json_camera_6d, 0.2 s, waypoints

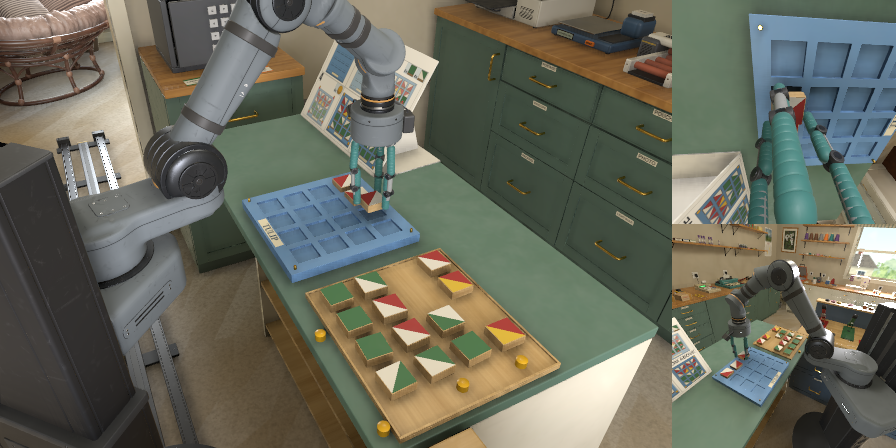R 78 -59 1125, 0 81 59, -31 56 -77, 54. Base. Camera 671, 0 -81 -58
{"arm": {"position": [0.078, -0.059, 1.125], "rotation": [0.949, 0.181, -0.256, -0.314, 0.558, -0.768], "gripper": 0.054}, "base": [0.000, 0.000, 0.000]}

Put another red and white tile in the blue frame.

{"arm": {"position": [0.078, -0.058, 1.126], "rotation": [0.950, 0.179, -0.256, -0.312, 0.557, -0.769], "gripper": 0.045}, "base": [0.000, 0.000, 0.000]}
